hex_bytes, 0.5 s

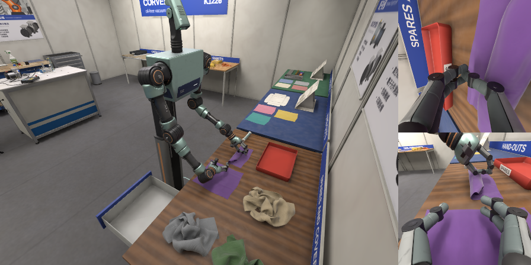R 145 866 929, 51 31 80, 84 0 -54, 60, tips 0 -39 146, 12 37 146, -12 37 146. L 339 872 1048, 64 65 -41, -55 76 35, 0, tips 0 2 144, 12 -2 147, -12 -3 146. Base. Camera 1716, -1 55 84, 100 2 0

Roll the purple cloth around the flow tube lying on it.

80080080080080080085C8008008008008008008008008008047D275B800800800FF2800800800800800800800800800800800800
